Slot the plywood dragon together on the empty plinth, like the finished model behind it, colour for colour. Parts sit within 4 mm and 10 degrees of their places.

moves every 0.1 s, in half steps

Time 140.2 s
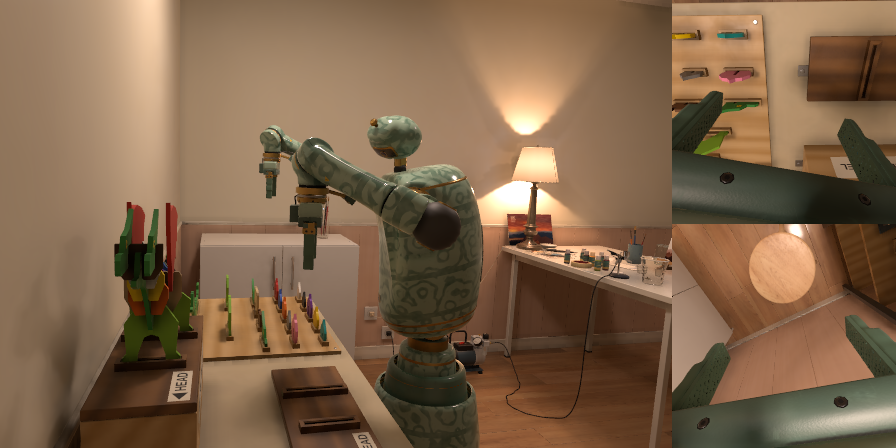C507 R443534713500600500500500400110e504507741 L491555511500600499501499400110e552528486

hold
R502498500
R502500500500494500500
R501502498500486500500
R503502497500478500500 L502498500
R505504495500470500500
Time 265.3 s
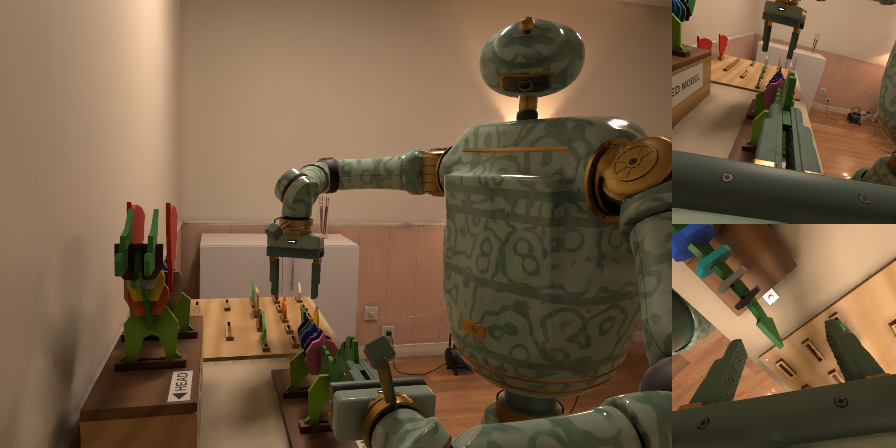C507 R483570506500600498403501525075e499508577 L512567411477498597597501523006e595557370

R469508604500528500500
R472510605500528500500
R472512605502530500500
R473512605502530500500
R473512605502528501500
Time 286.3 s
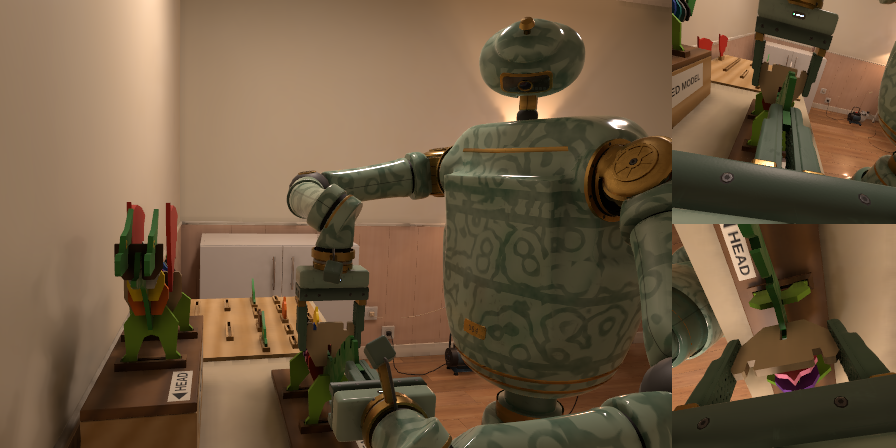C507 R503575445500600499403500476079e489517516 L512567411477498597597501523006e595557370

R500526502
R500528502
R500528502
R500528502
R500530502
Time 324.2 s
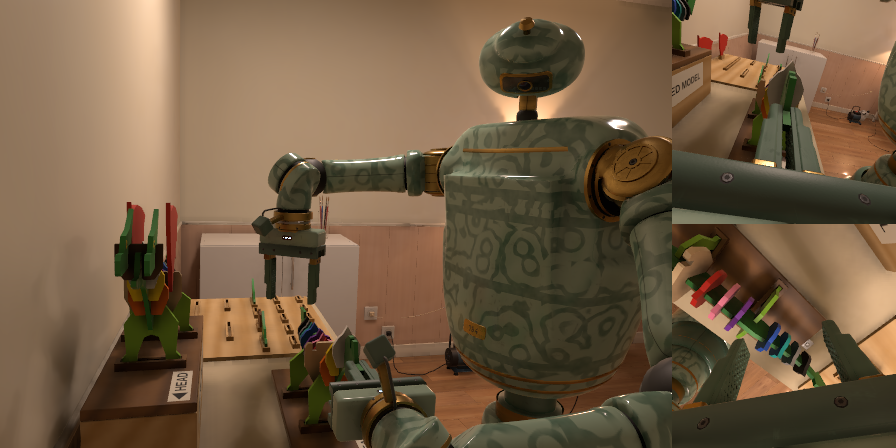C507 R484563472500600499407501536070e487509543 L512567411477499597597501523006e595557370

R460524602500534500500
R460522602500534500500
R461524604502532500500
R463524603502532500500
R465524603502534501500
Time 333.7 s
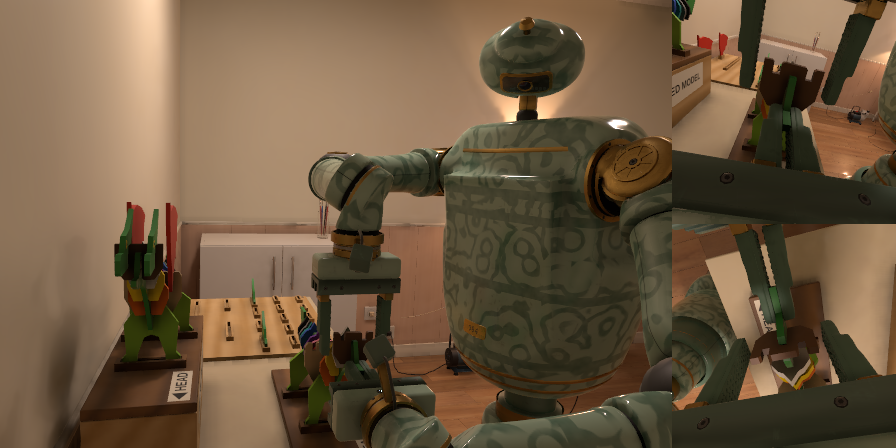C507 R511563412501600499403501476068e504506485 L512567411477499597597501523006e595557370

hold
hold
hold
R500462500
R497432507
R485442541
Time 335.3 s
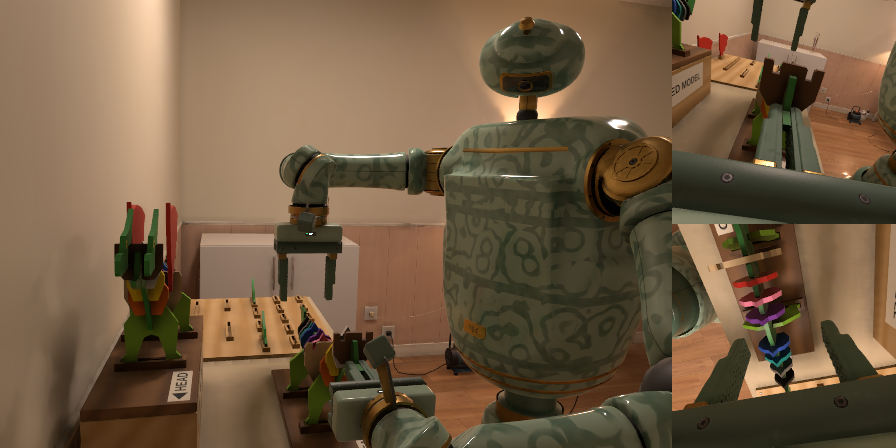C507 R491560463500600498403500476068e486505534 L512567411477499597597501523006e595557370

R463522597502502500460
R465520595
R463520595
R463520595
R463520595
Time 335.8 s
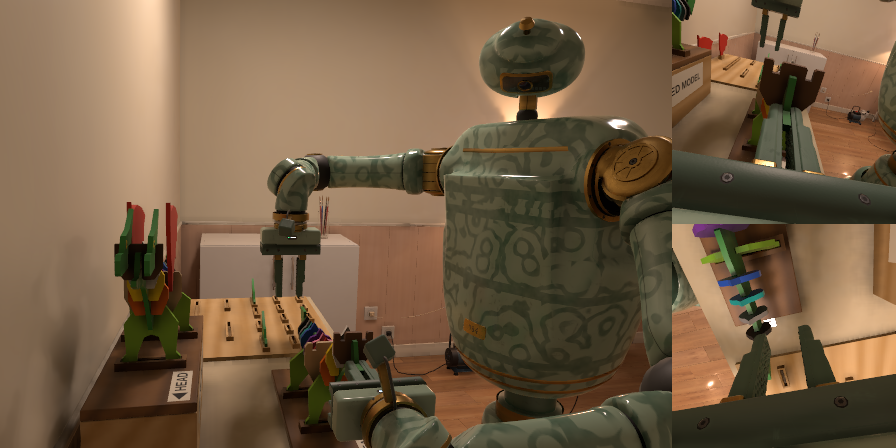C507 R481565488500600499403500476028e490506558 L512567411477499597597501523006e595557370

R465520595
R465520595
R463520595
R463520595
R463520595
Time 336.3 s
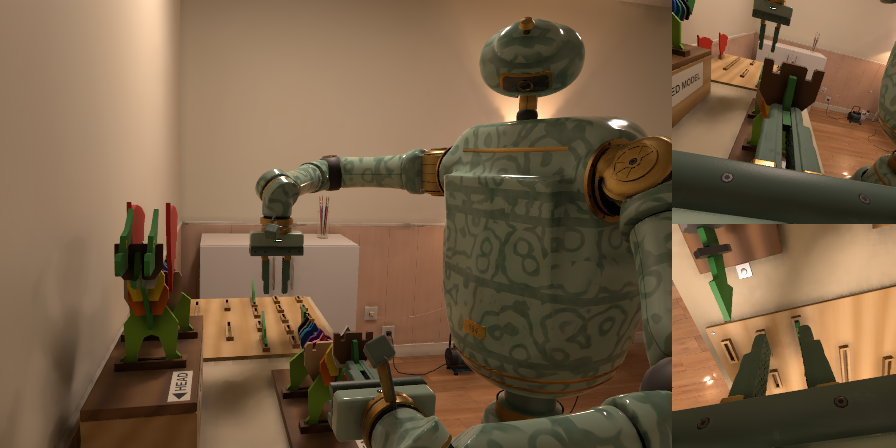C507 R472571513500600499403500476028e500507578 L512567411477499597597501523006e595557370

R463520595
R463520595
R465518588
R478514556
R492510520
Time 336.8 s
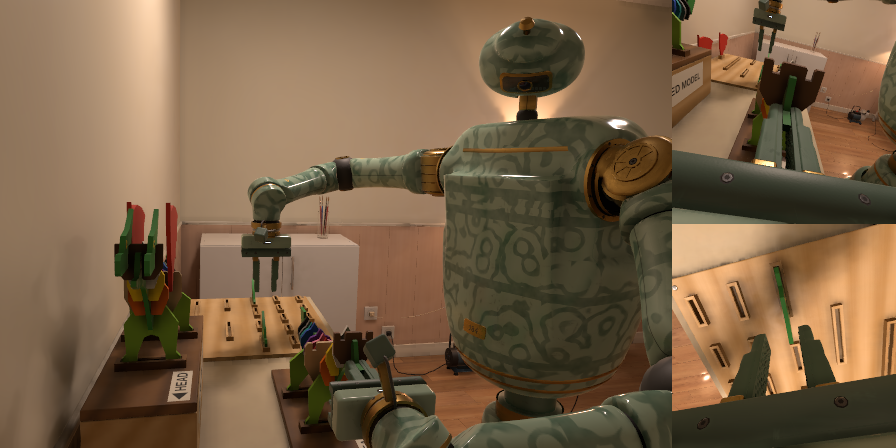C507 R464576533500600499403500476028e508507589 L512567411477499597597501523006e595557370

hold
hold
hold
R500500500
hold
R500504500
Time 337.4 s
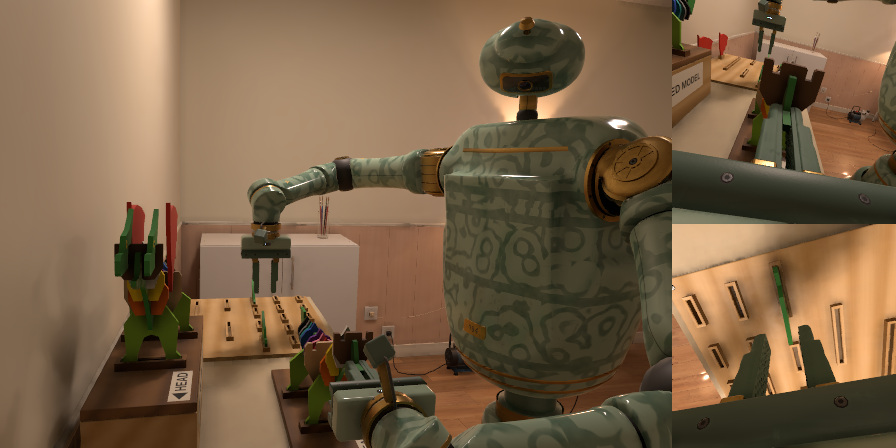C507 R464576533500600499403500477028e508507589 L512567411477499597597501523006e595557370

R502512500e500522502 L500496500e503512495
R502522500e500538502 Le504522493
R500530500e499544502 L500496500e506530490
R500532500e499544502 Le505532488
R502536500e499548502 Le505536486
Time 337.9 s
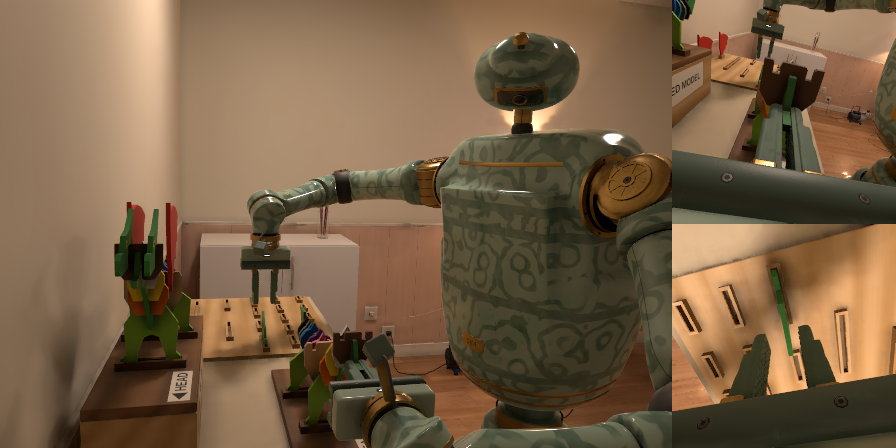C507 R464584533500600499403500476028e508516589 L512567411477499597597501523006e596562368

R502538501e499548502 Le503536487
R500536500e499546502 L500498502e504536489
R500532500e499542502 Le502534489
R500528500e499538502 Le500530492
R502520501e499530502 Le499522494
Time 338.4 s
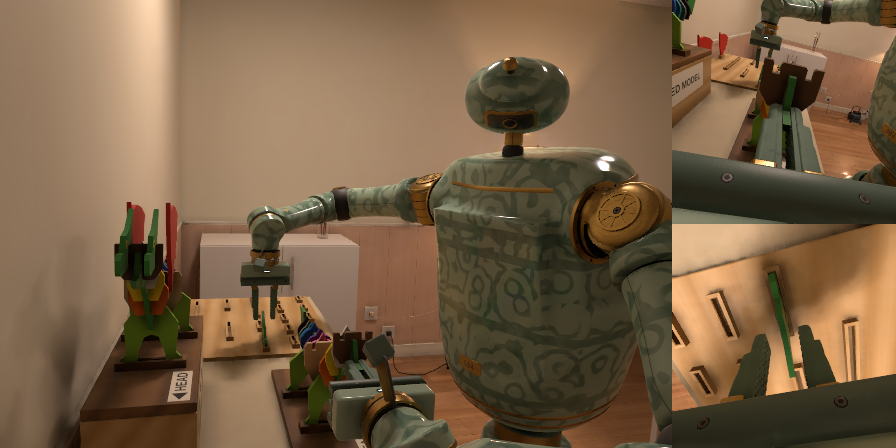C507 R464593533500600499403500477028e508527590 L512567411477499597597501523006e597571364

R502512501e500520502 L500500502
Re500510500
R500500500
hold
L502500500
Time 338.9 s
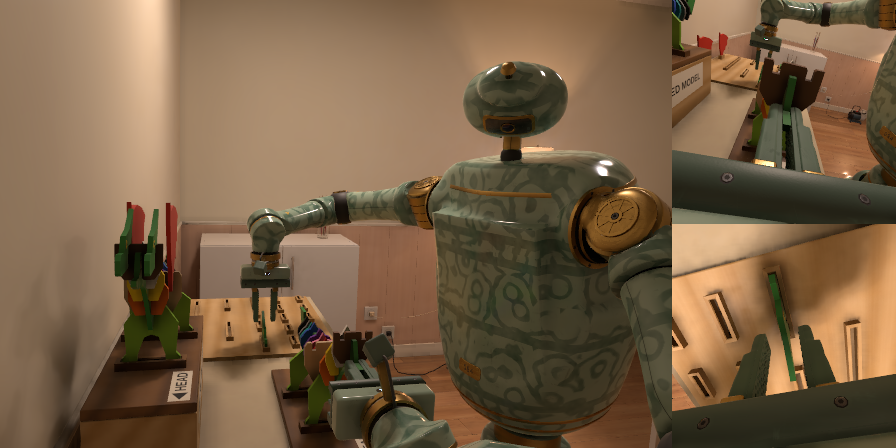C507 R464593533500600499403500477028e508530590 L512567411477499597597501523006e597572364

hold
R500502502
R502512501
R502522501
R502524500
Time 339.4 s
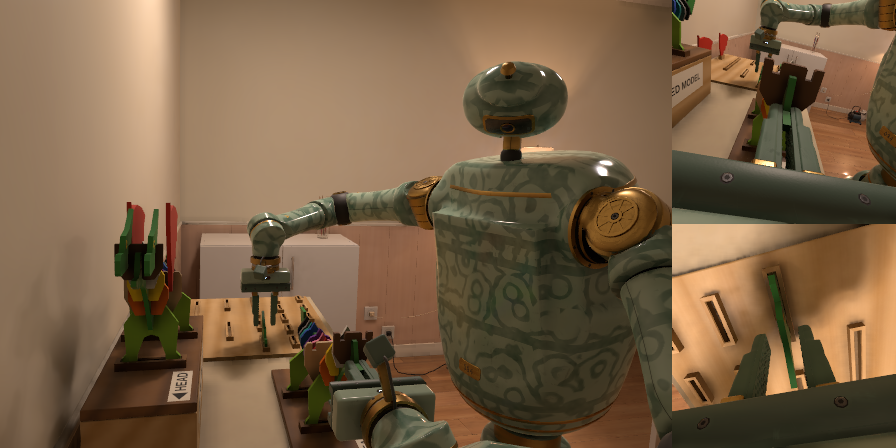C507 R464597533500600499403500477028e508531590 L512567411477499597597501523006e597572364

R500522500
R500514500500500502500
hold
R502502500
R502500500500500500472
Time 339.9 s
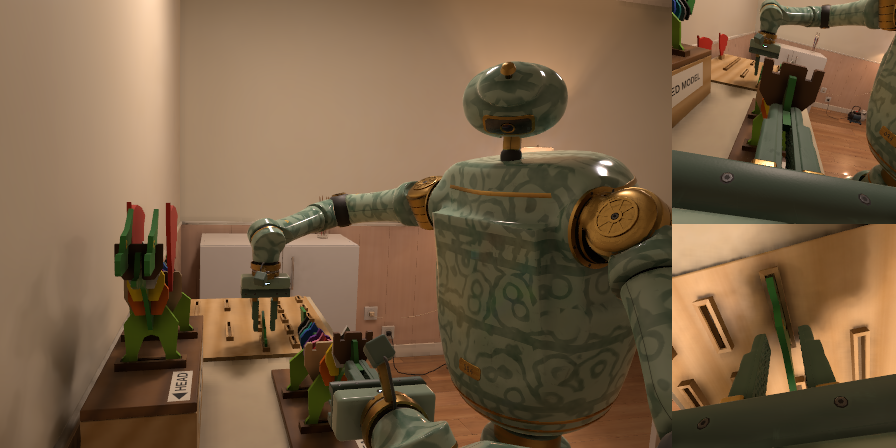C507 R464599533499600499403499477026e508532590 L512567411477499597597501523006e597572364

hold
hold
hold
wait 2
R500476502
R503454495
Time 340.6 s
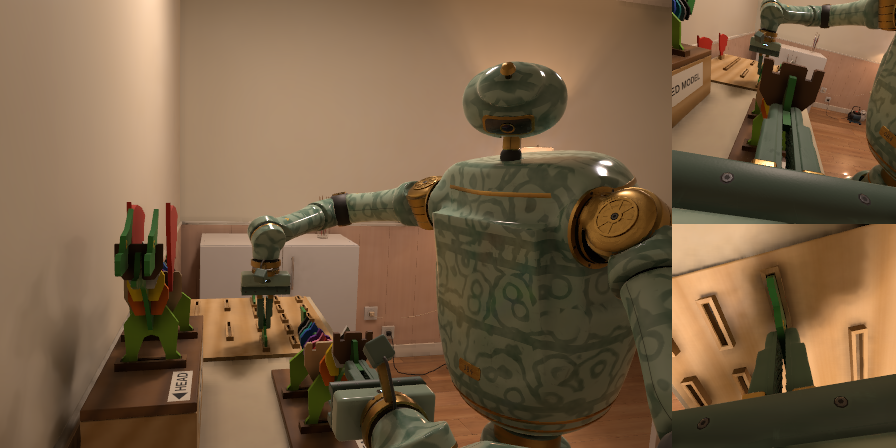C507 R464596533499600499403499477005e508531590 L512567411477499597597501523006e597572364

R516446461
R528452426
R534454408
R535456405
R535456405
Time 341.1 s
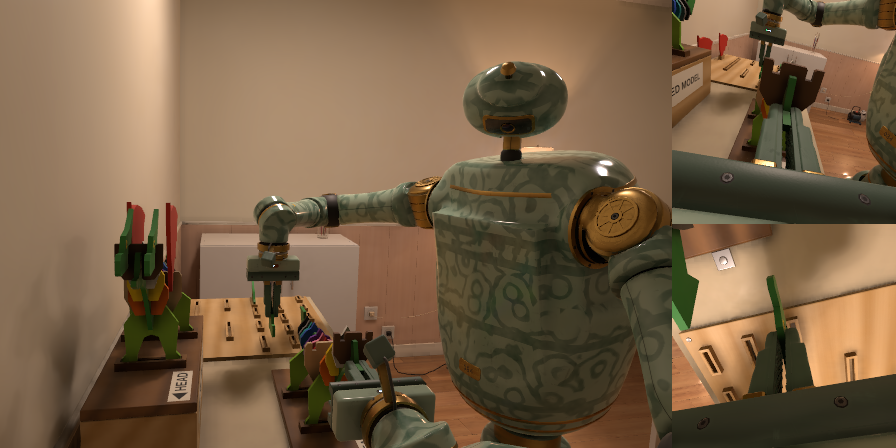C507 R471584513499600500403499477005e500532582 L512568411477499597597501523006e597572364

R537456405
R535456405
R535456405
R536456407
R536456407
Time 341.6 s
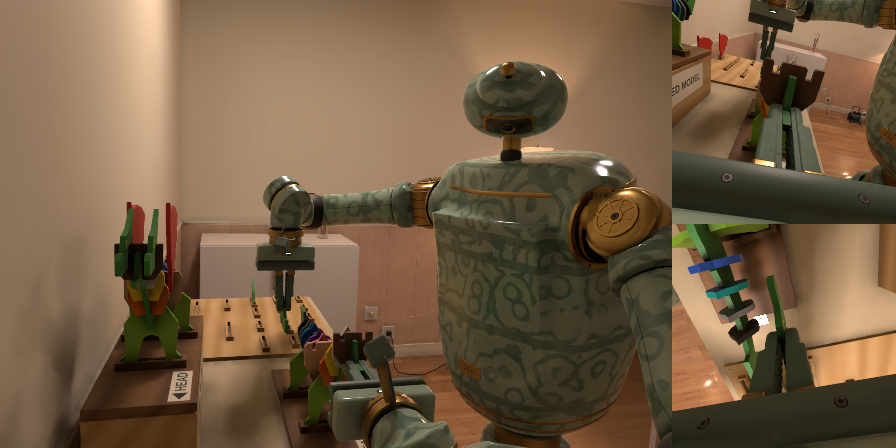C507 R480572488499600500403499477005e487531562 L512568411477499597597501523006e597572364

R535456405
R535454405
R536454407
R538456407
R535456405
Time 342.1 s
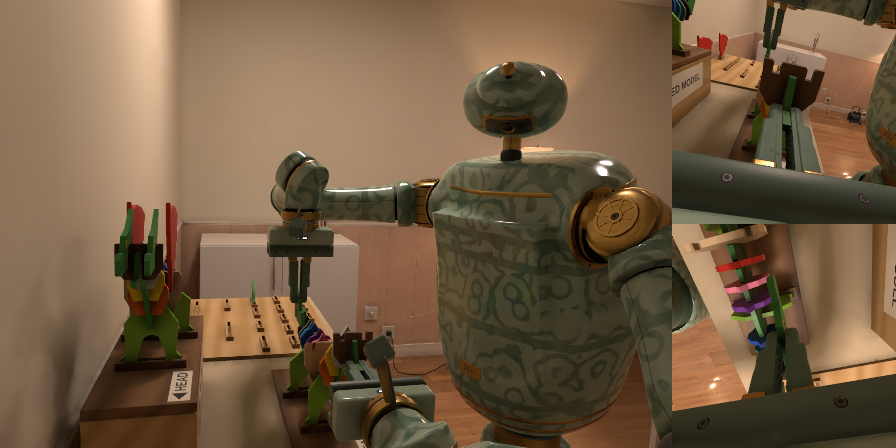C507 R489560463500600500403500477005e481525535 L512568411477499597597501523006e597572364

R535456405
R536456407
R536456407
R535456405
R535458405
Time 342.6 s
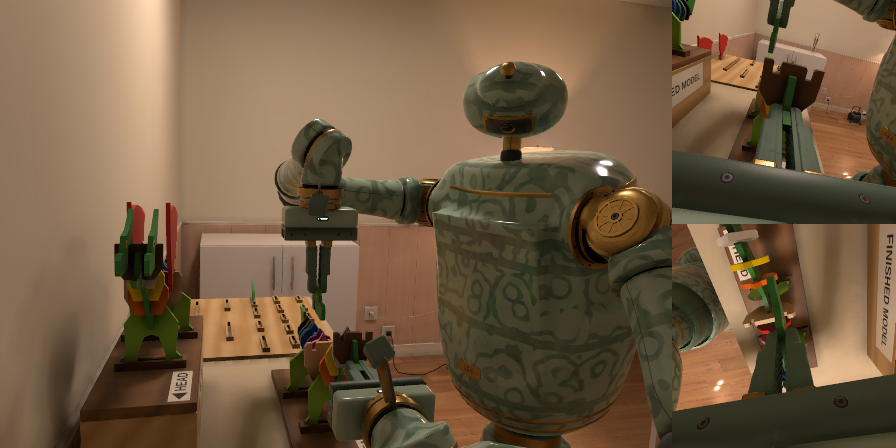C507 R499549438500600500403500477005e484515509 L512568411477499597597501523006e597572364

R537466403
R536476401
R538490399
R535498405
R523506439
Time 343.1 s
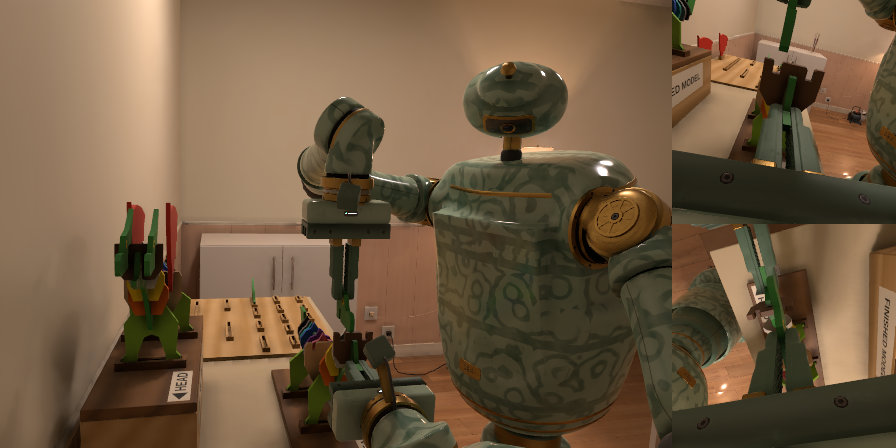C507 R508545413501600501403501477005e498508484 L512568411477499597597501523006e597572364

R507510478
hold
hold
hold
hold
R499504502
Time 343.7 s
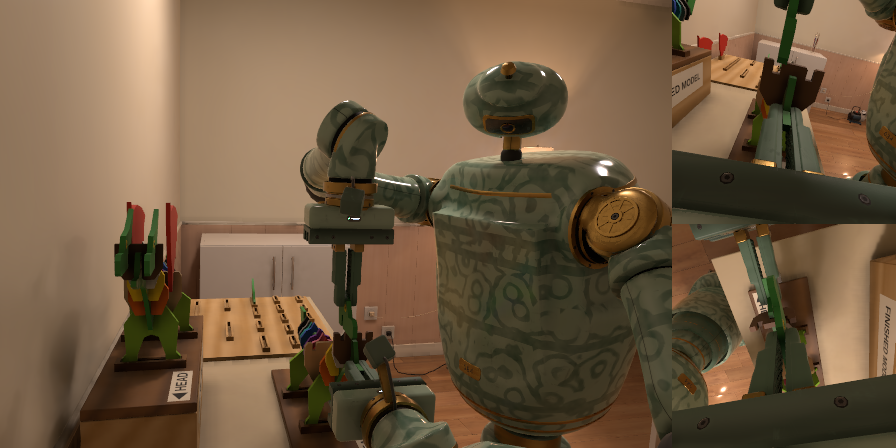C507 R508547412500600499403500476005e500508482 L512568411477499597597501523006e597572364

R497508503498500499500e494516501
R498512500
R500518500
R500524500
R500528502
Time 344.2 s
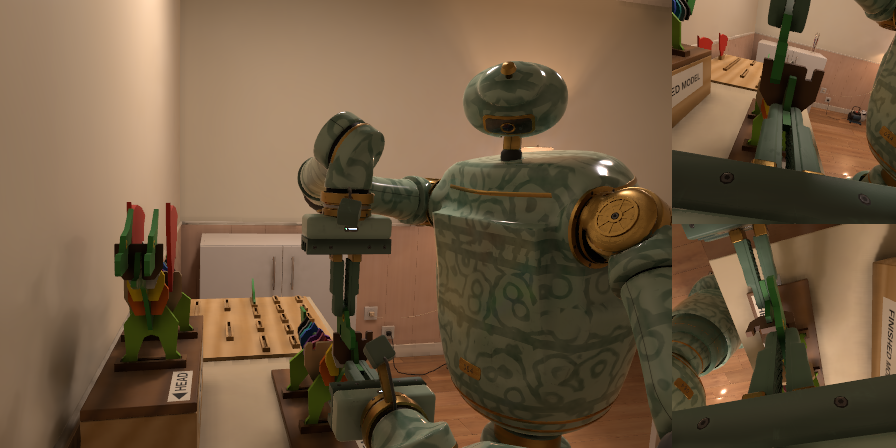C507 R508550412501600498403501476005e499512482 L512568411477498597597501523006e597572364

R500532502
R500532502
R500524502
hold
hold
R500502502
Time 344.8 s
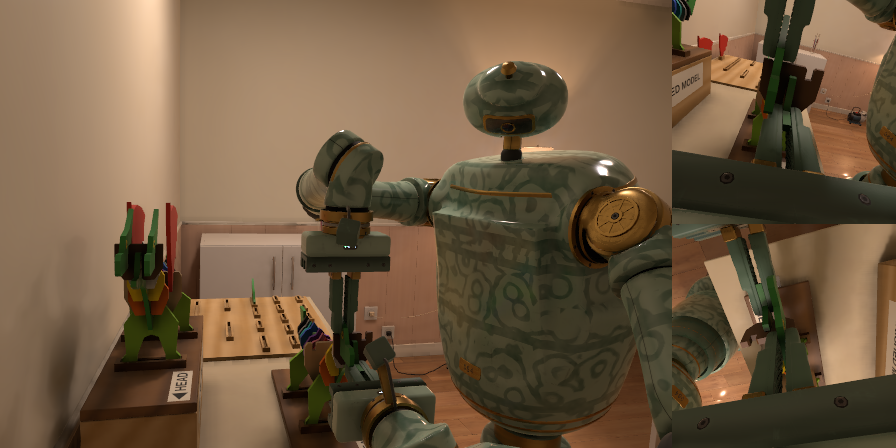C507 R508556412501600498403500476005e498516483 L512568411477498597597501523006e597572364

R500502502500500500510
R500502502500500500507
hold
hold
hold
hold
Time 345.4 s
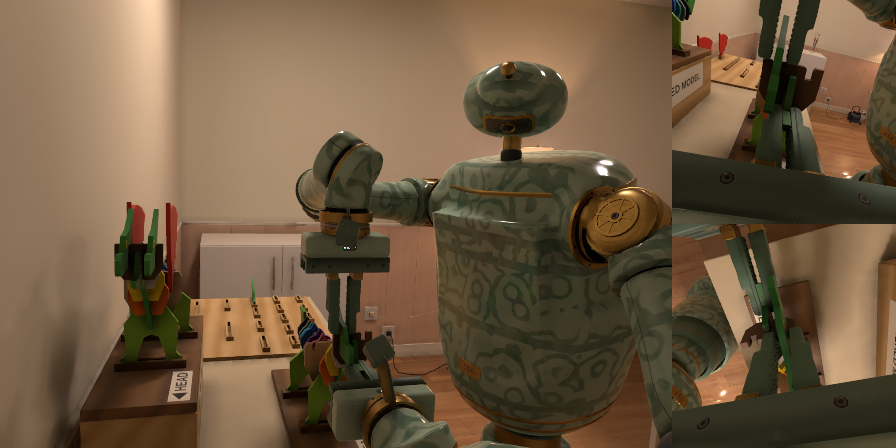C507 R508556412501600498403501477013e498516483 L512567411477499597597501523006e597572364

R502460500 L502498501
R499424504
R490426535 L503498503
R480456571e460484557
R471482593
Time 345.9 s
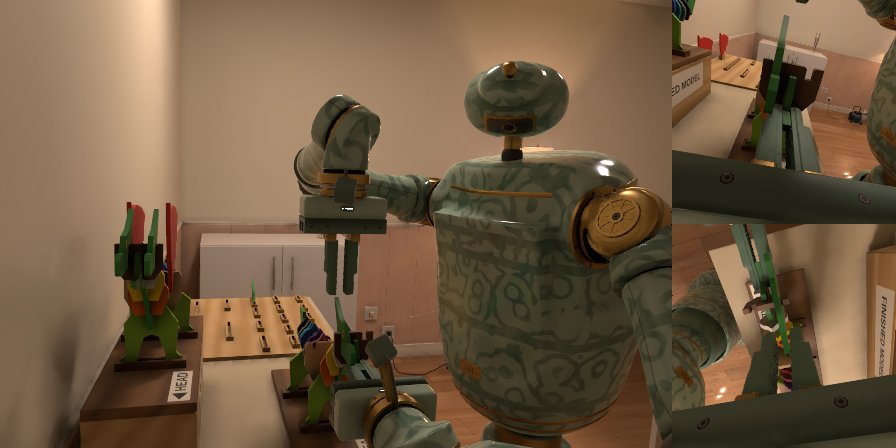C507 R506543419501600498403500476012e495508489 L512567411477499597597501523006e597572364

R467498602502500500500
R468506606
R468514608
R468520608e466526600
R468526606
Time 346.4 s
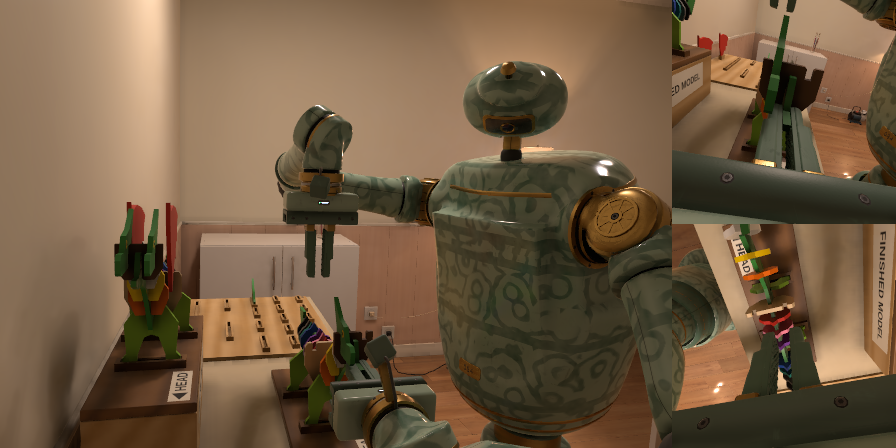C507 R497545446500600498403500476012e483512514 L512567411477499597597501523006e597572364

R467528604
R469528604
R469528604
R467530604
R468530606e515524607
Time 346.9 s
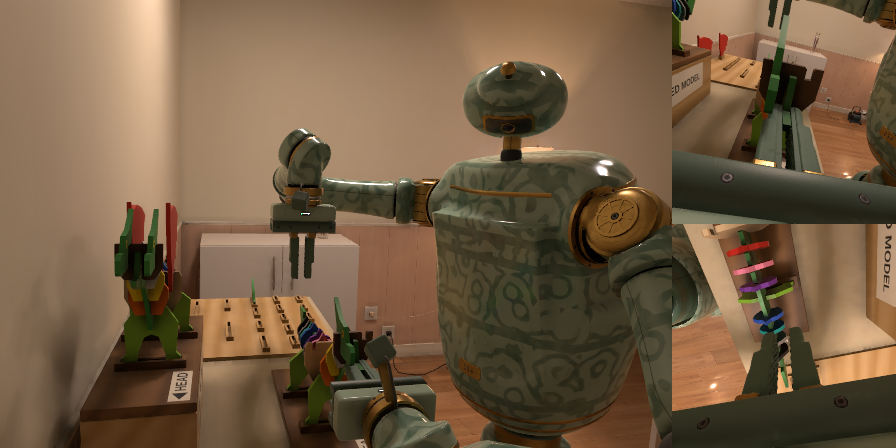C507 R488553472500600498403500476012e482518543 L512567411477499597597501523006e597572364

R470530606
R469528604
R469528604
R469528602
R469530602
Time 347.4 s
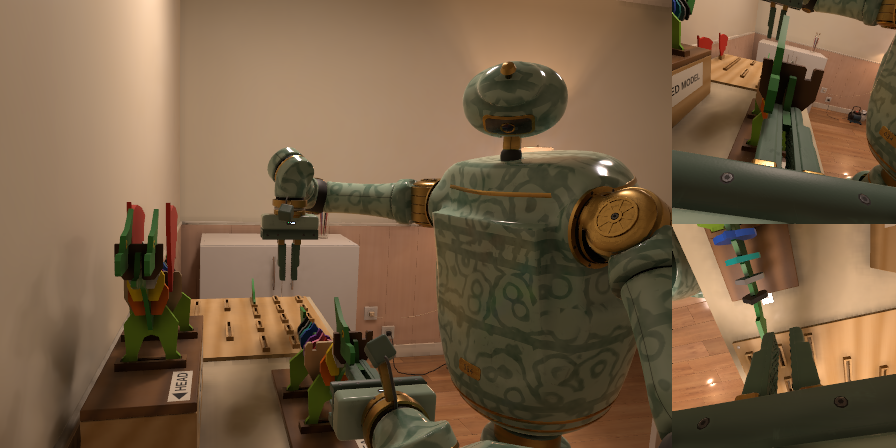C507 R480560500500600498403500476012e491522570 L512567411477499597597501523006e597572364

R469528602
R469528602502500500516
R467526602
R467528602
R469528602
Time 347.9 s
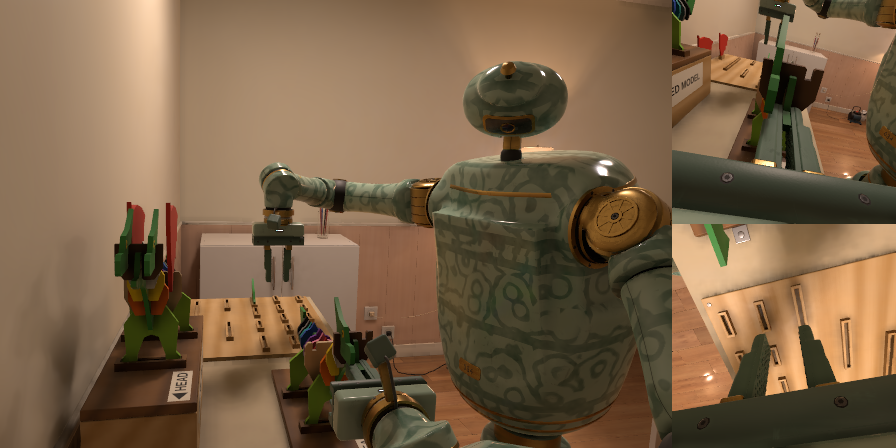C507 R471568526501600499403500476028e506522590 L512567411477499597597501523006e597572364

R469528602
R469526602
R469528602
R469528602
R469528602
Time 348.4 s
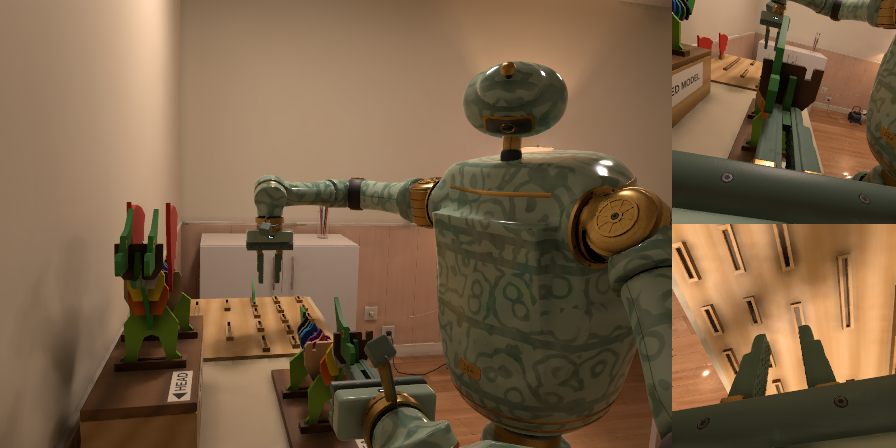C507 R463576553501600499403500476028e519521599 L512567411477499597597501523006e597572364

R469526602
R469526602
R469528602
R466528600
R466528600
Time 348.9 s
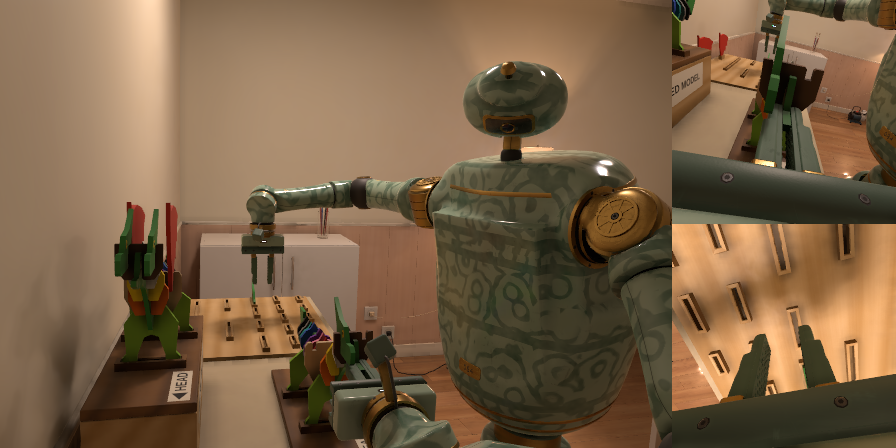C507 R454583580501600499403500476028e523520601 L512567411477499597597501523006e597572364

R466528600
R468528600
R468526600502500501500
R466526600
R467526594
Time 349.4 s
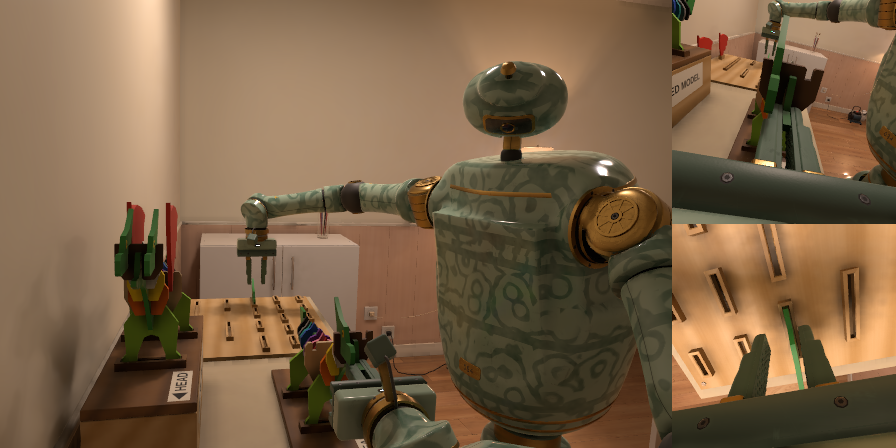C507 R446590607500600499403500476028e517524598 L512567411477499597597501523006e597572364

R479520558
R492512518
R498504500
hold
R500500498500500502500
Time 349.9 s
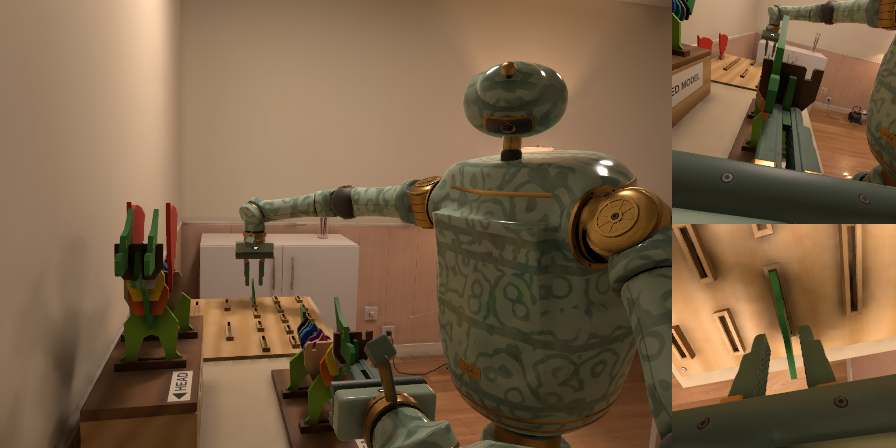C507 R443594615500600499403500476028e511527594 L512567411477499597597501523006e597572364

R500500498
hold
R500500498
R500510498
R500520498
